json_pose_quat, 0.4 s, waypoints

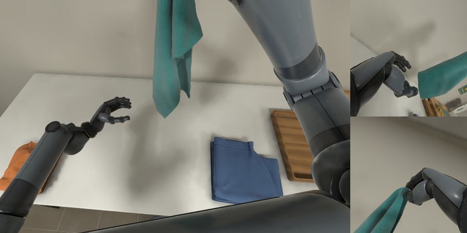R 531 -92 1571, 77 17 -62, 60 13 79, 0, tips 18 45 121, 25 62 126, 6 56 124, -13 51 121. L 530 113 1082, -3 -100 1, -100 3 0, 59, tips 17 -9 124, 27 -84 125, 6 -85 125, -16 -85 121. Base. Head -9 56. Camera 120 -11 1609, 55 -9 -83, -16 -99 0
{"right": {"position": [0.531, -0.092, 1.571], "rotation": [0.274, 0.564, 0.700, 0.341], "gripper": 0.000, "thumb": [0.018, 0.045, 0.121], "index": [0.025, 0.062, 0.126], "middle": [0.006, 0.056, 0.124], "ring": [-0.013, 0.051, 0.121]}, "left": {"position": [0.530, 0.113, 1.082], "rotation": [0.510, 0.492, -0.505, 0.493], "gripper": 0.059, "thumb": [0.017, -0.009, 0.124], "index": [0.027, -0.084, 0.125], "middle": [0.006, -0.085, 0.125], "ring": [-0.016, -0.085, 0.121]}, "base": [0.000, 0.000, 0.000], "head": [-0.157, 0.979]}

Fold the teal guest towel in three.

{"right": {"position": [0.531, -0.092, 1.572], "thumb": [0.022, 0.070, 0.107], "index": [0.023, 0.037, 0.116], "middle": [0.006, 0.047, 0.119], "ring": [-0.013, 0.050, 0.121]}, "left": {"middle": [0.006, -0.084, 0.125], "ring": [-0.016, -0.084, 0.121]}, "head": [-0.156, 0.977]}
